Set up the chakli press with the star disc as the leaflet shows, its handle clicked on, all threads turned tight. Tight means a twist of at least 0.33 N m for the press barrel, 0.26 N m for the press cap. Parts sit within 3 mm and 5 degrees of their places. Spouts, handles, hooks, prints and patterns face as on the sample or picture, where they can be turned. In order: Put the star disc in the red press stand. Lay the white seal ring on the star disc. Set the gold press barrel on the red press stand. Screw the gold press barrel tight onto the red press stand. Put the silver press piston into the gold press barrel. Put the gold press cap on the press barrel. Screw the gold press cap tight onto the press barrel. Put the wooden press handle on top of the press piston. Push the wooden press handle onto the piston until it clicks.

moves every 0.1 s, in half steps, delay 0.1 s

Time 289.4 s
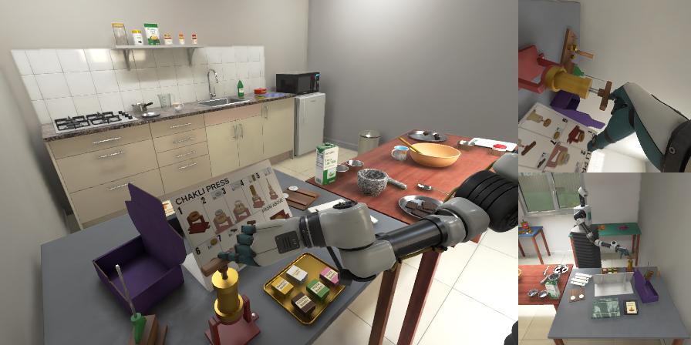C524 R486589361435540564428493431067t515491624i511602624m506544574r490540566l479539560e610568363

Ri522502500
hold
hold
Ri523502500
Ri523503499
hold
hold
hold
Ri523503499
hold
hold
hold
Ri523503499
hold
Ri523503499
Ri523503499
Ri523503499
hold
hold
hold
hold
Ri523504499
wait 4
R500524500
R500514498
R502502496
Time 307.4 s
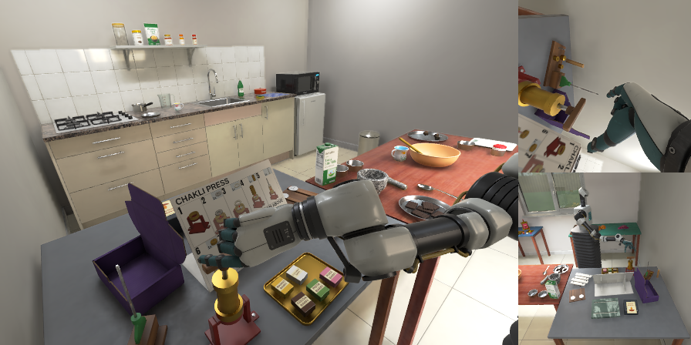C524 R482574345435542564430499429070t515489623i515605624m506544574r490540566l479539560e605562350

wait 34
R498504502t500499500i500501500
R492512508
R483528519500502502500
R477536523500504502500
R477540521500504500500
R483536515
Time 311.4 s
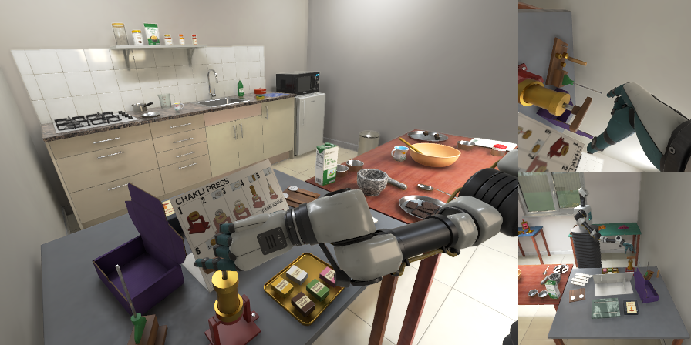C524 R479579348436542565428499430072t515488623i515606624m506544574r490540566l479539560e603561352

R492530508
R500524502
R504520500
R504518500
R504510500
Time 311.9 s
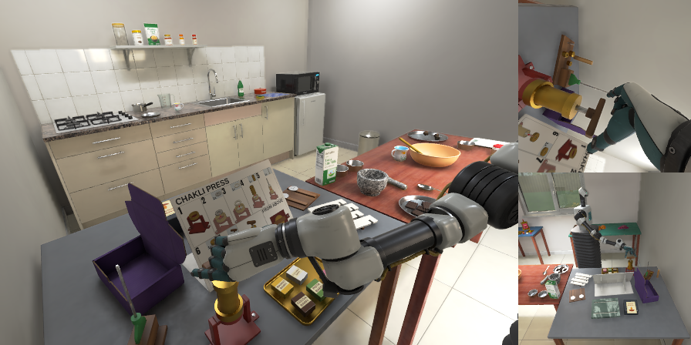C524 R476587350437542565428499431072t515488623i515606624m506544574r490540566l479539560e600558353

hold
hold
Rt501509502i500495502
hold
Rt500508501
Rt500505500i500494501
